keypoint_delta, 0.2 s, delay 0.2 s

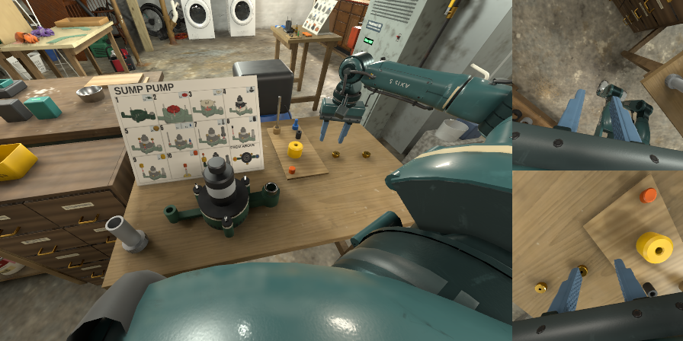R 244 372 495, 0 100 -1, -98 0 20, 48. L -495 219 -15, 0 100 0, 67 0 74, 36. Base. Head -31 47. Camera 484, 0 73 68, 100 0 0

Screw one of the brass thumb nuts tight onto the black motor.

R553544531500500499500500500 L500500500 B500500500
